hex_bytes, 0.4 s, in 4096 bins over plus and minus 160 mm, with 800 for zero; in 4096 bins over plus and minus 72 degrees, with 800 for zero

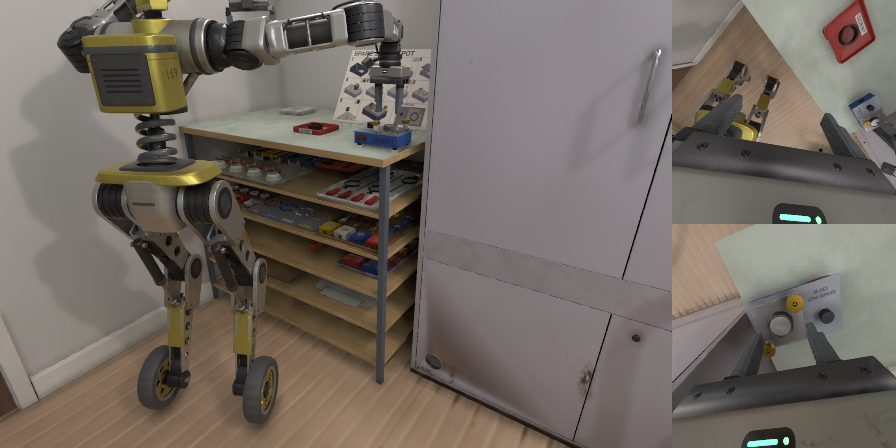R 153 194 1267, 0 100 1, -75 -1 66, 58. L -252 -10 1361, 0 100 0, 100 0 2, 110. Base. Camera 1156, -1 41 91, 100 3 0

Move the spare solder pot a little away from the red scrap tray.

9A6A55551800800800784800800800800800800000800800800
